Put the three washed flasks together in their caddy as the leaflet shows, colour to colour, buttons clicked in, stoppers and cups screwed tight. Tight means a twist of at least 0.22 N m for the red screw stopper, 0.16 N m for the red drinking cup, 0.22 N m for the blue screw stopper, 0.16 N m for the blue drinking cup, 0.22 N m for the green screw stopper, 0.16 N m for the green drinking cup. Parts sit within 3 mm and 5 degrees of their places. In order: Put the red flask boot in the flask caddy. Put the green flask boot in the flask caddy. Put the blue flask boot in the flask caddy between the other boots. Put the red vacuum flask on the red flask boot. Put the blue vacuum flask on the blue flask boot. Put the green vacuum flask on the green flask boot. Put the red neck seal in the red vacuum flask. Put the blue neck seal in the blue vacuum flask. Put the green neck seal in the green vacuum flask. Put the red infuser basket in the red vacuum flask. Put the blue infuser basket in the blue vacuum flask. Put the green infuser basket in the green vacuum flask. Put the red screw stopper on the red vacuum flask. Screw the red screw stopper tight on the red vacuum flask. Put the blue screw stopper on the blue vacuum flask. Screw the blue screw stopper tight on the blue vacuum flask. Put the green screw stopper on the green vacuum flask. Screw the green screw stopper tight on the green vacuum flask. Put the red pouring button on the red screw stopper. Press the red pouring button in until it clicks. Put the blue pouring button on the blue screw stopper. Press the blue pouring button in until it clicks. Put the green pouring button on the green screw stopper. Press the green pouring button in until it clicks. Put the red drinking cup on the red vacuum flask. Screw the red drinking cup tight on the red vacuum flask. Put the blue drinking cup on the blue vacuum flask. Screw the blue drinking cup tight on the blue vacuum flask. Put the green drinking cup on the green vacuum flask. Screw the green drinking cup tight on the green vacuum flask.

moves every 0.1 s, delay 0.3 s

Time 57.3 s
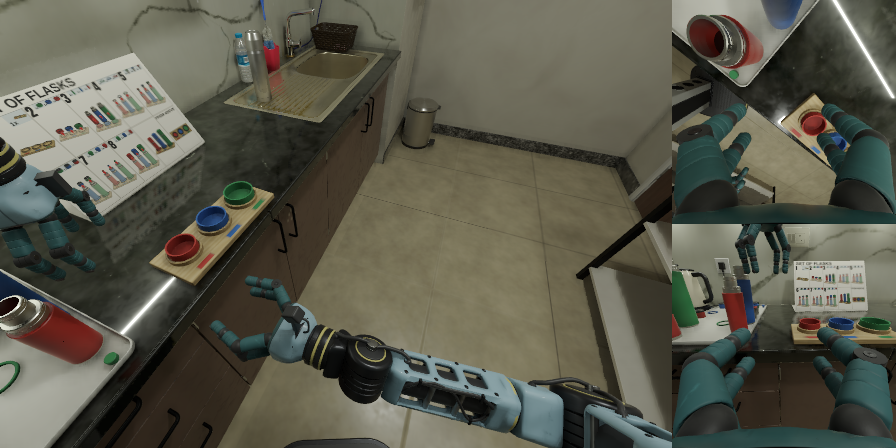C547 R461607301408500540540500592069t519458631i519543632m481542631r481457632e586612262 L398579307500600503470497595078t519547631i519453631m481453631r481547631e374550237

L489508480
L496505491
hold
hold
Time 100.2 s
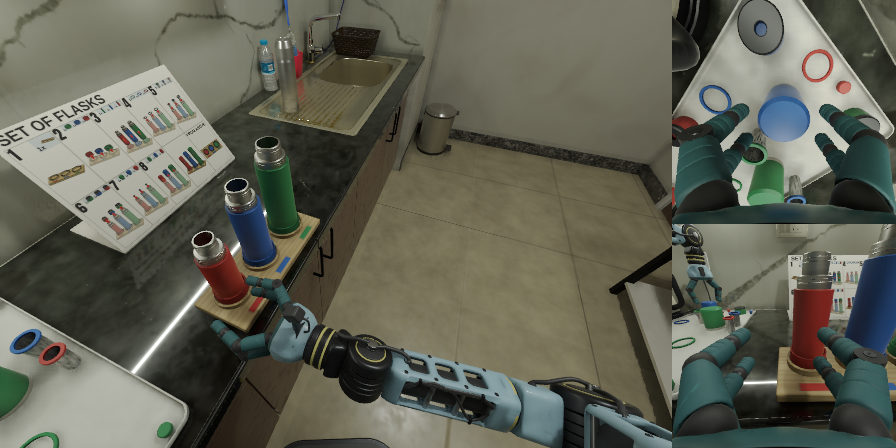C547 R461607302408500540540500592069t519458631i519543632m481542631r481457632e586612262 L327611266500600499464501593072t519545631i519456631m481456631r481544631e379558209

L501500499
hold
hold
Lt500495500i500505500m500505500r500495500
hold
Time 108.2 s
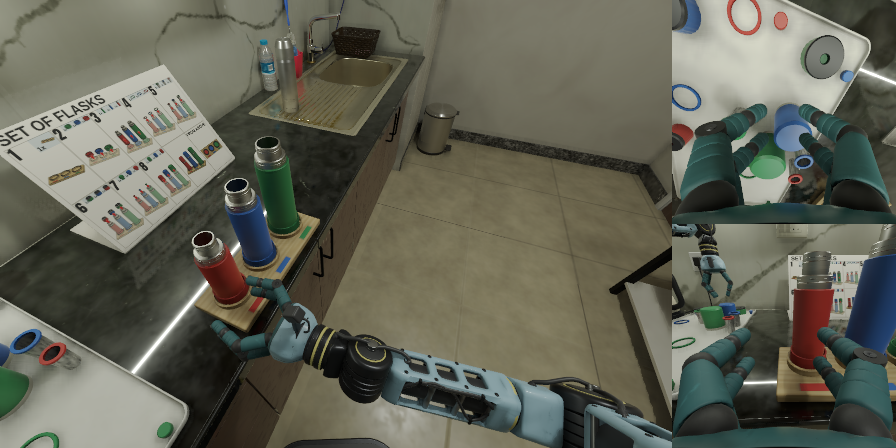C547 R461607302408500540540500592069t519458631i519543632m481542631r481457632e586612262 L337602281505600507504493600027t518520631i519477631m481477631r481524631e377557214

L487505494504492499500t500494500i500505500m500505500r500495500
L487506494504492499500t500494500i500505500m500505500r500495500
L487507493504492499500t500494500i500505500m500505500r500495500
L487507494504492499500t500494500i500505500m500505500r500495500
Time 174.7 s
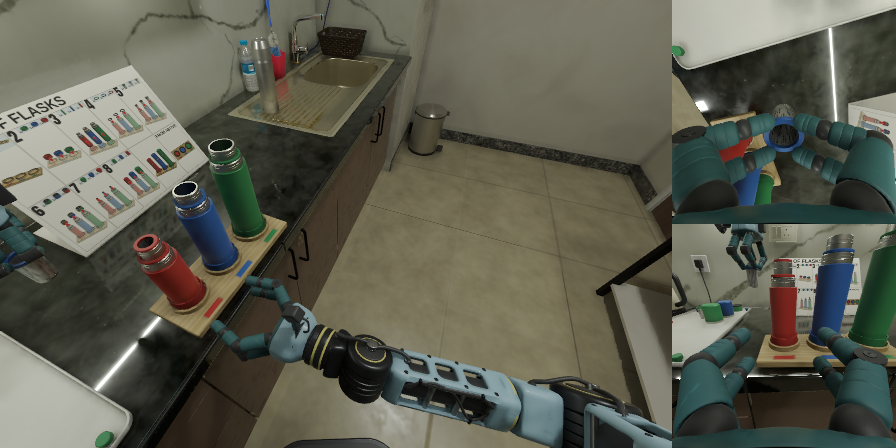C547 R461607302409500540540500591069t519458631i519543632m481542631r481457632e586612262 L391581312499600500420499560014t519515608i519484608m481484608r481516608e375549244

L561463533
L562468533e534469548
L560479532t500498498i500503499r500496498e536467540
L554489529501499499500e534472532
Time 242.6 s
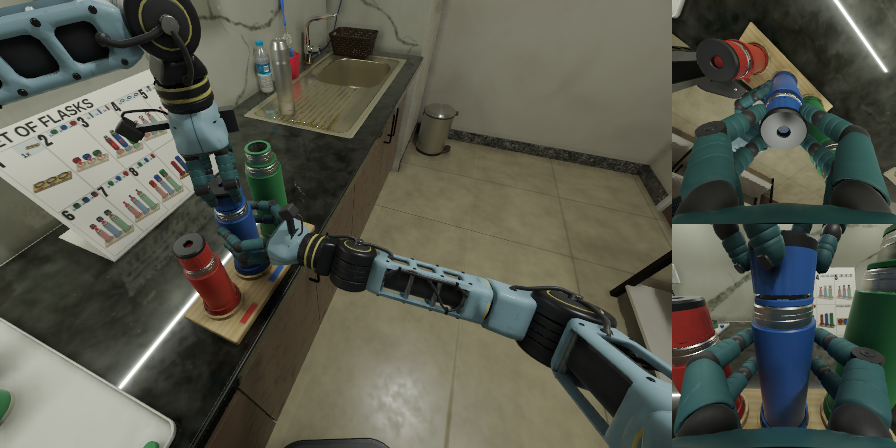C547 R457593335408500539539500592055t519465630i519535631m481535631r481465631e580595288 L455570335500600500489500599031t519523630i519476631m481475630r481525631e402526282

L500501499500569500500
L500500498500570500500
L501500498500570500500
L501500499500569500500
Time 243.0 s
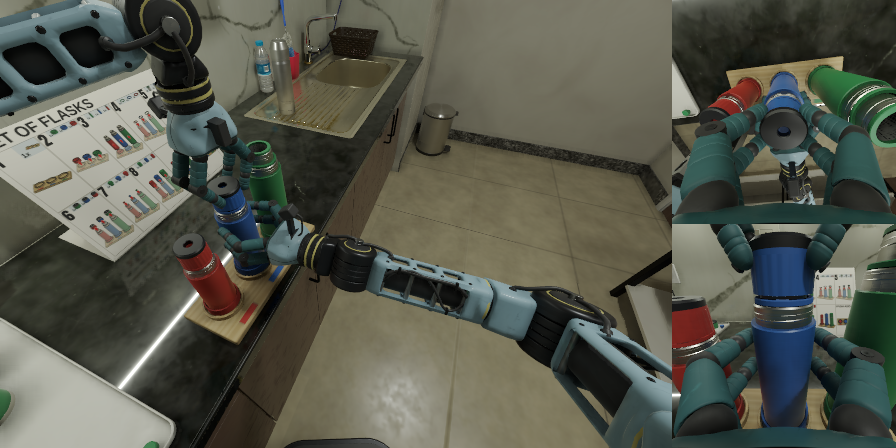C547 R457593335408500539539500592055t519465630i519535631m481535631r481465631e580595288 L455571336500600500576500565031t519523630i519476631m481475630r481525631e402529283

L501500499500569500500e500505502
L500500498500569500500
L500500498500569500500
L500500499500569500500
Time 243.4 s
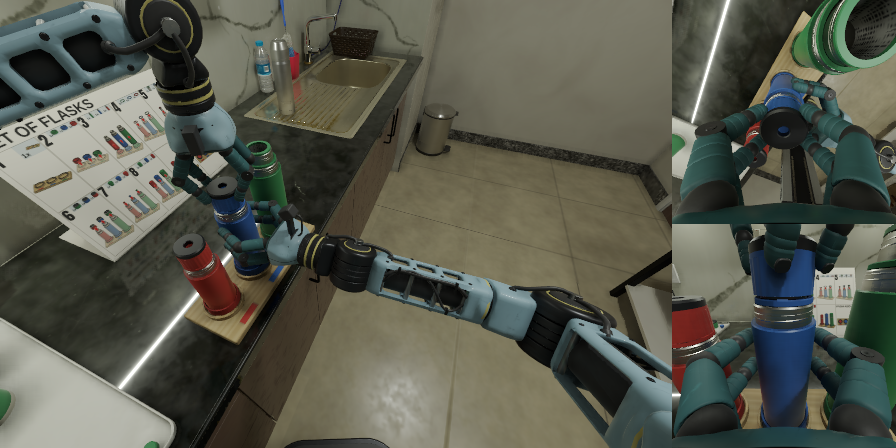C547 R457593335408500539539500592055t519465630i519535631m481535631r481465631e580595288 L456571335499600500599501484031t519523630i519476631m481475630r481525631e401531284

L501500499500570500500
L501500499500570500500e501505502
L500500499500569500500
L500500499499569500500
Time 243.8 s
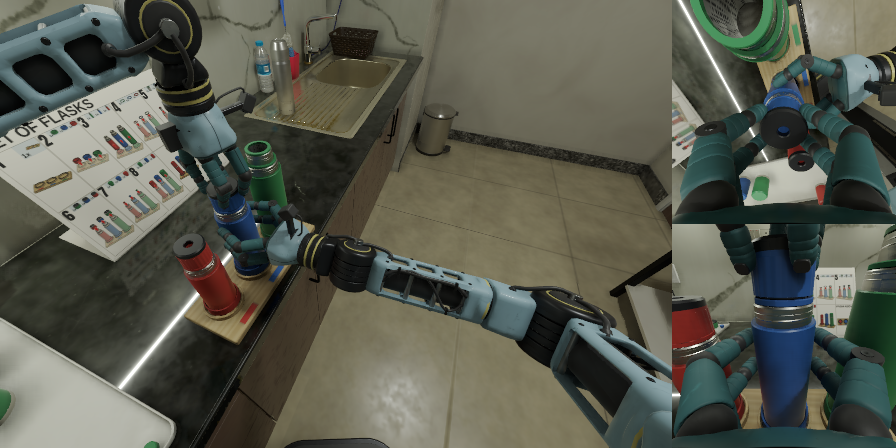C547 R457593335408500539539500592055t519465630i519535631m481535631r481465631e580595288 L456571335500600500551501414031t519523630i519476631m481475630r481525631e401534285

L500500499499569500500
L501500499500563500500e501503502
L501500498500551500500
L501500498500535500500
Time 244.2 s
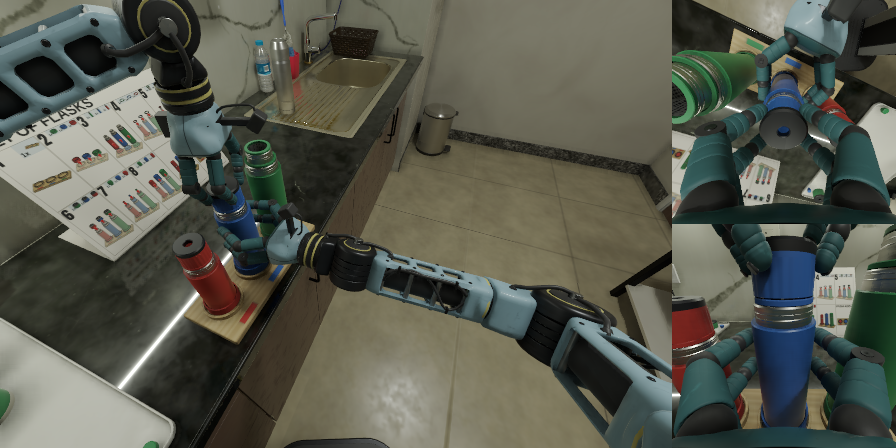C547 R457592335408500539539500592055t519465630i519535631m481535631r481465631e580594288 L455571335500600500468500405031t519523630i519476631m481475630r481525631e401536285

L501500499500518500500
hold
Lt499495500i501509498m501509498r501490498
Li501509498m501509498r501490498
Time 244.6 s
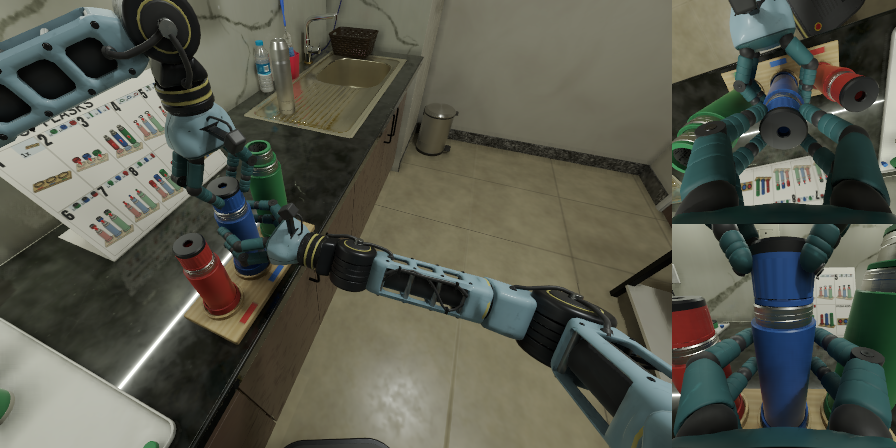C547 R457593335408500539539500592055t519465630i519535631m481535631r481465631e580595288 L456571335500600500433500425031t519523630i519476631m481475630r481525631e401536285

Li501509497m501509498r501490497
Lt500497499i501505499m501505499r501495499
L500499499t500500499i500501500m500501500r500499500
L500499499500489500500t500502499i500498500m500498500r500502500
L500499499500469500500t500504500i500496500m500496500r500504500
L501499498500452500500t500506500i500494500m500494500r500506500
L501499498500443500500t500506500i500494500m500494500r500506500
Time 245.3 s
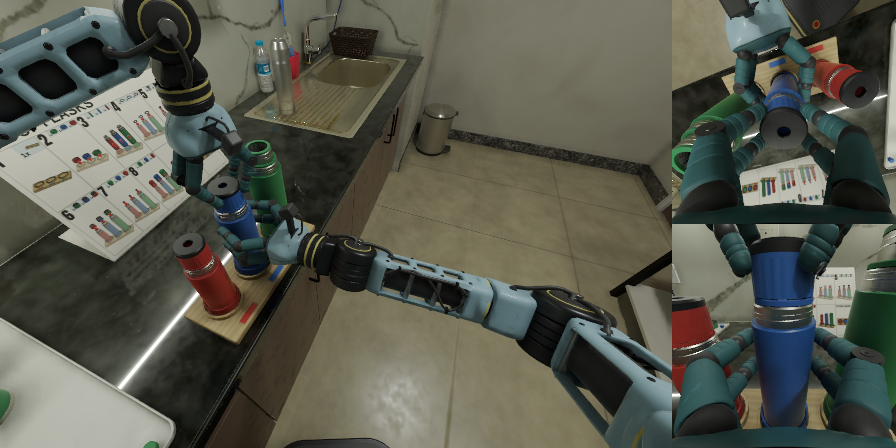C547 R457593335408500539539500592055t519465630i519535631m481535631r481465631e580595288 L455571335500600500436500423034t519525631i519474631m481473631r481526631e401536286

L501499499500440500500i500496500m500497500r500503500
L500500499500440500500t499502500i500498500e501494499
L500500499500440500500
L501499499501440500500
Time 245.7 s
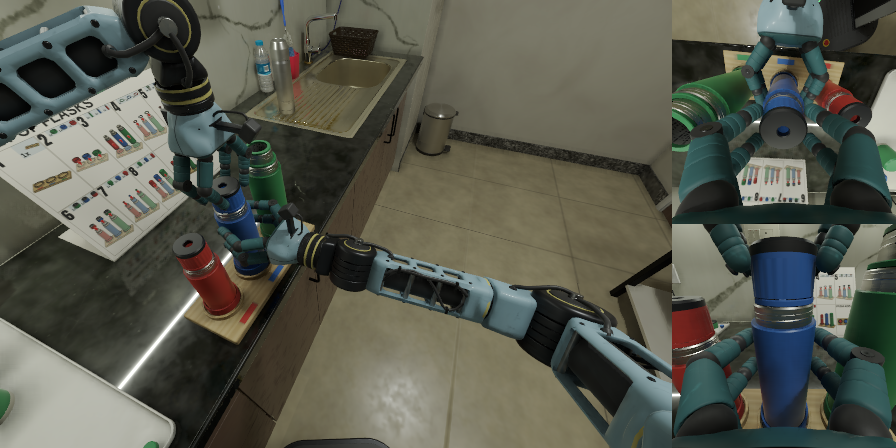C547 R457592335408500539539500592055t519465630i519535631m481535631r481465631e580594288 L456571335500600500486500401045t519531631i519469631m481468631r481531631e401535285

L501499499501440500500
L501499499501440500500e501495499
L501499498500440500500
L500500498500440500500
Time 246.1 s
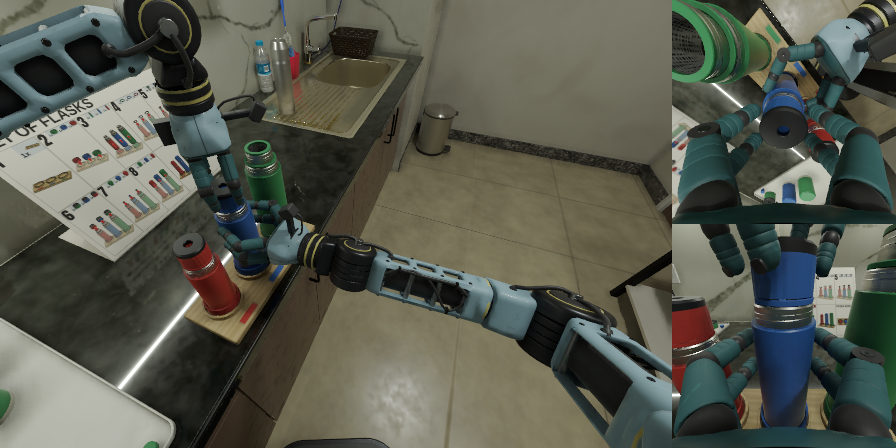C547 R457593335408500539539500592055t519465630i519535631m481535631r481465631e580595288 L455571335500600500558500418047t518532631i519468631m481468631r481532631e401533285

L501499499500446500500e501493498
L500500499500456500500
L501499499500470500500
L501499498500484500500
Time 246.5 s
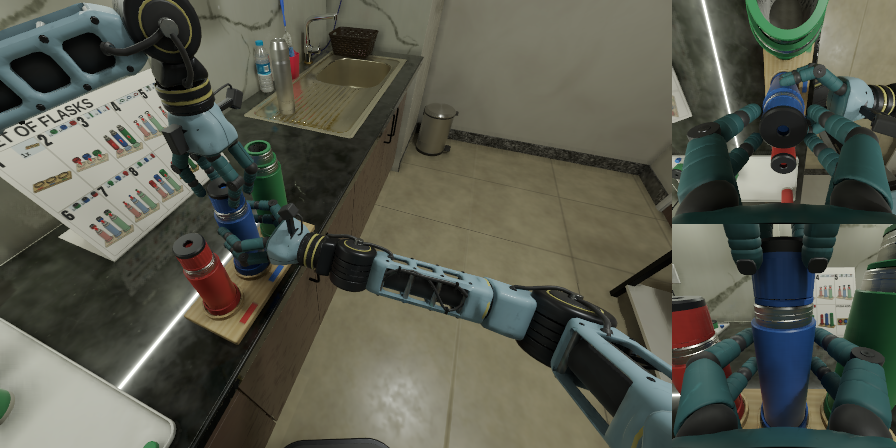C547 R457593335408500539539500592055t519465630i519535631m481535631r481465631e580595288 L455571335500600500598500480047t518532631i519468631m481468631r481532631e401532284

L501499499
hold
hold
Lt500495500i500505500m500505500r500495500
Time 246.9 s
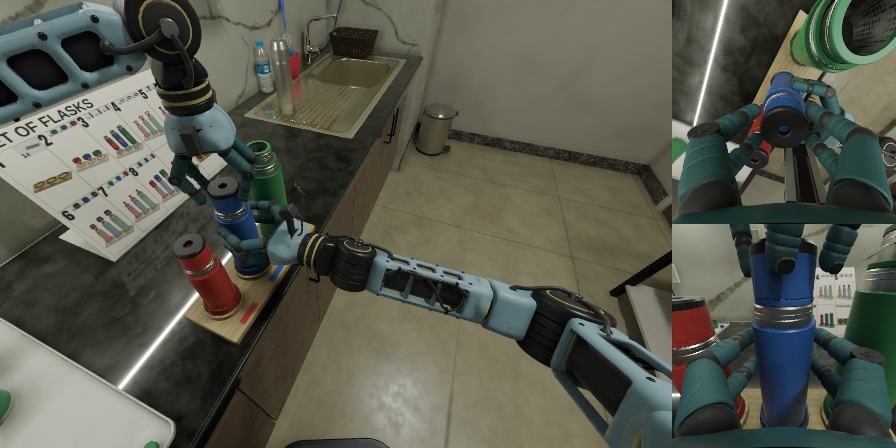C547 R457593335408500539539500592055t519465630i519535631m481535631r481465631e580595288 L456571335500600500599500515047t518532631i519468631m481468631r481532631e401531283

hold
Lr500495500
Lt500496500i500505500m500505500r500495500
Lt500496500i500505500m500504500r500495500
Lt500501500i500499500m500505500r500495500
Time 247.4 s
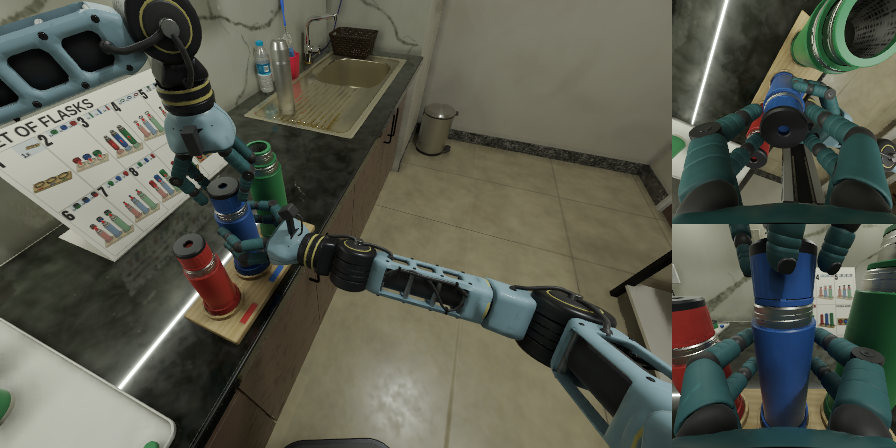C547 R457593335408500539539500592055t519465630i519535631m481535631r481465631e580595288 L456571335500600500599500515039t518528631i519472631m481472631r481527631e401531284

Lt500498500i500504500r500496499
Lt500492498i500513497m500512497r500487496
L500500499500512500500t500488497i500518495m500516495r500483494
L500500499500532500500r500484495
L501500498500549500500
L501500498500558500500i500517495m500515496r500484495
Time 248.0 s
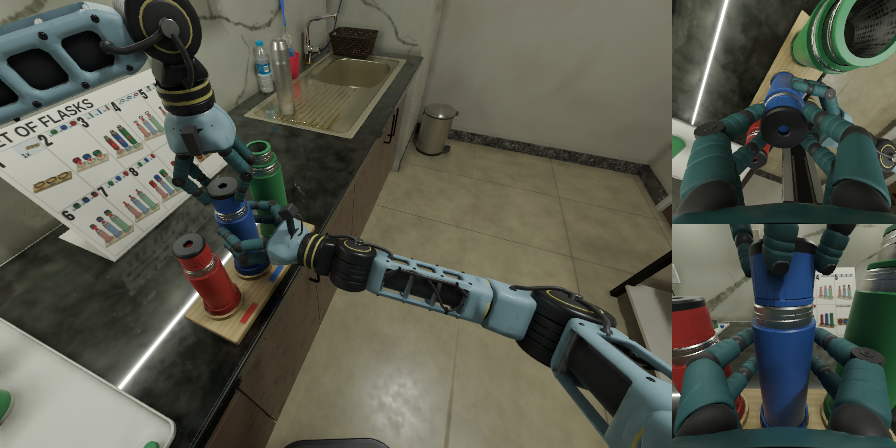C547 R457593335408500539539500592055t519465630i519535631m481535631r481465631e580595288 L455571335500600500600500506034t519525630i519475631m481476631r481524631e401531284

L501500499500560500500t500489497i500519494m500517495r500481494
L500500499500561500500t500487497i500521493m500520494r500479493e501504502
L501500499500561500500t500487496i500522492m500521493r500478492
L501500499500560500500
